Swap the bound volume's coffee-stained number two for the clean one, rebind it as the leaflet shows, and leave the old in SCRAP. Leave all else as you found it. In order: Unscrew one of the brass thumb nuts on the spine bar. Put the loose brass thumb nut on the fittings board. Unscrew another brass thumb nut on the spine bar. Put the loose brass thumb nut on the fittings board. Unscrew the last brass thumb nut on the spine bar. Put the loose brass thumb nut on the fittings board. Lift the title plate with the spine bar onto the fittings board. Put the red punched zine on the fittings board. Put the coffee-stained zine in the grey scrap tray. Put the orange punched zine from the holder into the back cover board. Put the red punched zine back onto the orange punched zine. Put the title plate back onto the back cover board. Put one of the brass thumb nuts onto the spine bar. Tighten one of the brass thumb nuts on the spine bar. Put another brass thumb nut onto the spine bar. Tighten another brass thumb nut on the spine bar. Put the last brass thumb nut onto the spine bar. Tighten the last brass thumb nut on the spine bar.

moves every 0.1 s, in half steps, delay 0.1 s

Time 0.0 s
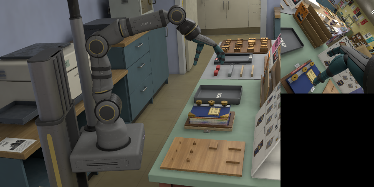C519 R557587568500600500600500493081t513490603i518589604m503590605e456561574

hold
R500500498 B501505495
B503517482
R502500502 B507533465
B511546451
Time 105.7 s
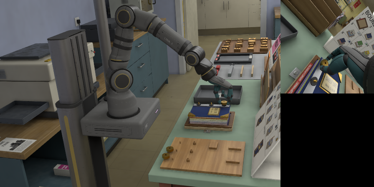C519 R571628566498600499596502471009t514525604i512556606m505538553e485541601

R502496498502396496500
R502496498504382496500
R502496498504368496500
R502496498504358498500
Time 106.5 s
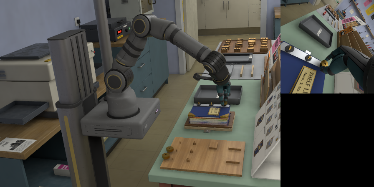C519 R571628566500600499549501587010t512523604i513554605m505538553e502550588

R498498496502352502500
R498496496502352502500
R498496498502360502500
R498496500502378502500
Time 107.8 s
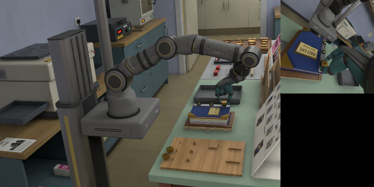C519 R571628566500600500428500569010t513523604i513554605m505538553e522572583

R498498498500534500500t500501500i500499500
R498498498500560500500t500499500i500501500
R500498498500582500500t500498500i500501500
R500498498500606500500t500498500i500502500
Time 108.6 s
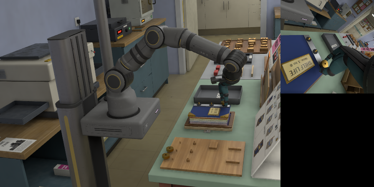C519 R571628566499600499505501600017t512519605i513558606m505538553e513561581

R498498498502646498500m500498506
R498498500500646500500m500498506
R498498498500644500500m500500505
R498498498500644500500m500501504
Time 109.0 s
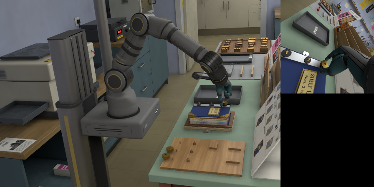C519 R571628566499600500574501567017t513518605i513560606m505536559e500549588

R498500498500642498500
R498500498498626498500
R500498500498606498500m500500501
R502498500498588498500
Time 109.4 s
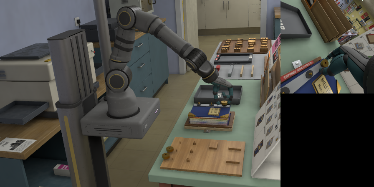C519 R570628566499600500600501499017t513518605i513560606m505537562e487542596

R504498500498580498500
R504498500500580498500e506502550
R504498500500582498500
R504498498498584498500
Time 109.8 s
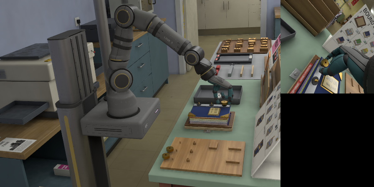C519 R570628566499600501590501456018t513518605i513561606m505536562e484541601

R504496496496598500500i499499500
R502494496496618500500
R504492498496634498500
R504494500496644498500
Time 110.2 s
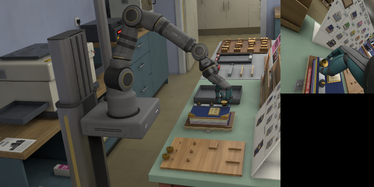C519 R571628566499600501554501416017t513518605i512560606m505536562e491545616

R502498502498646500500
R502502502500646500500
R500504502500646500500
R500504502500646502500
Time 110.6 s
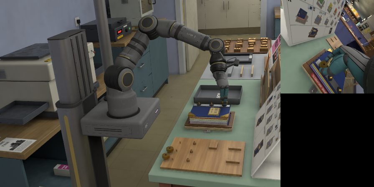C519 R571627566501600500480500402017t513518605i512560606m505536562e506559630

R500506502502646502500
R500506502502644502500
R498504500504632502500
R498504498504614502500
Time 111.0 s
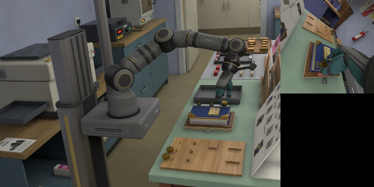C519 R571627566501600498416500445017t513518605i512560606m505536562e521573623

R496502498504580500500
hold
R498500500502520500500
hold
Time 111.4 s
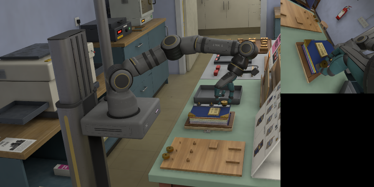C519 R571628566500600499401500485017t513518605i512560606m505536562e528579611

R500500498502502500500
hold
Rt500502500i500497500
Rt500505500i500494500
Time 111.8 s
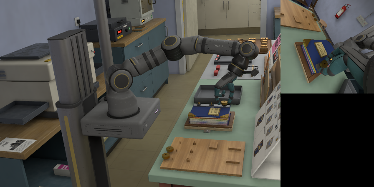C519 R571628566500600500401500486017t513518605i512560606m505536562e528580610

R500498498500498500500t500505500i500494500
R500498498500496500500t500505500i501493500
R500500498500492500500t500501500i501497500
R500500500500488500500t500505499i501493498
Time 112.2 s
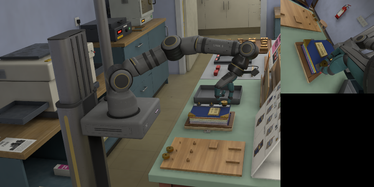C519 R571628566500600500401500485011t513522605i512555606m505536562e528580610

R500500500500480500500t501510497i502488496m500500498
R500500498500462500500t501515496i502485495m500500497
R500498498500440500500t501514496e480482555
R500498498500410500500m500500497
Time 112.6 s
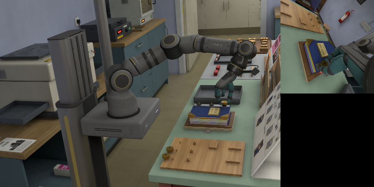C519 R571628566500600500404500473010t513523604i513554606m505537560e527579612

R500498500500384500500t501513496m500500497
R500498500500364500500
R500498500500356500500
R500498500498352500500m500500497
